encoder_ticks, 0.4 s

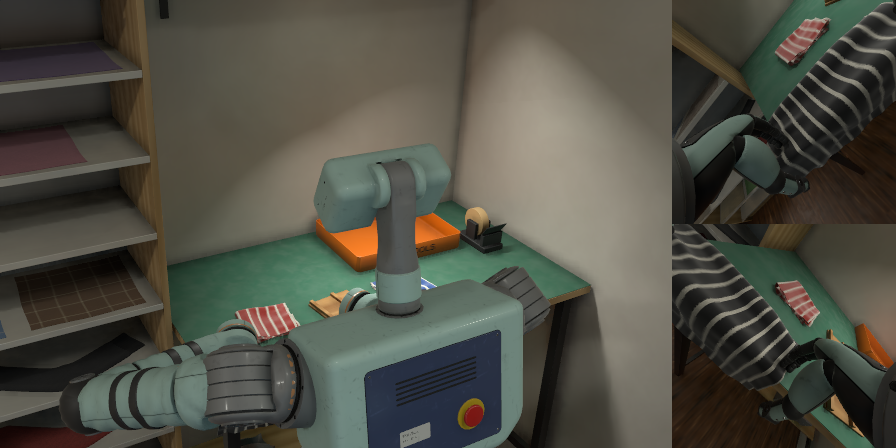R joints 52 46 -59 120 60 -105 110, 456 -120 16, -9 0 -100, 100 -1 -9, 54, tips 13 6 104, 17 71 105, 3 75 106. L joints 59 49 -67 120 61 -99 112, 458 117 18, -9 0 -100, -100 1 9, 53, tips 13 -8 105, 17 -71 105, 3 -75 106. Torso joints 196. Base. Camera -703 543 1013, 78 -44 -44, -48 -88 2
2635,2574,1377,3414,2729,852,3294,54,13,6,104,17,71,105,3,75,106,2715,2609,1289,3412,2741,919,3326,53,13,-8,105,17,-71,105,3,-75,106,196,0,0,2048

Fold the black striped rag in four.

2634,2574,1377,3412,2735,853,3294,49,13,6,105,17,72,105,3,65,105,2713,2609,1287,3408,2747,923,3324,47,13,-8,105,17,-71,105,3,-65,105,196,0,0,2048
